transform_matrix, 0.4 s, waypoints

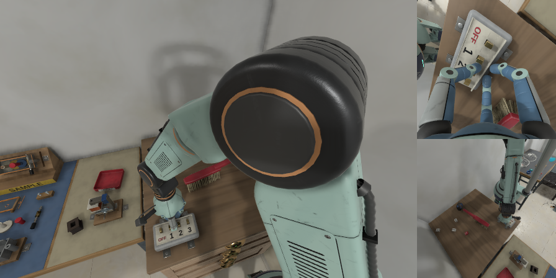R 298 229 45, -11 1 -99, 99 -1 -11, 18, tips 0 -19 146, 13 8 146, -14 9 146. Base. Camera 50 184 638, 68 -23 -70, -31 -95 0
matrix: 0.010 0.994 -0.107 0.298 1.000 -0.009 0.012 0.229 0.011 -0.107 -0.994 0.045; gripper: 0.018; thumb: 0.000 -0.019 0.146; index: 0.013 0.008 0.146; middle: -0.014 0.009 0.146
base: 0.000 0.000 0.000

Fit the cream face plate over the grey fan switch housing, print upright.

matrix: 0.010 0.994 -0.107 0.297 1.000 -0.008 0.013 0.229 0.012 -0.107 -0.994 0.055; gripper: 0.020; thumb: 0.000 -0.018 0.147; index: 0.014 0.009 0.146; middle: -0.015 0.010 0.146
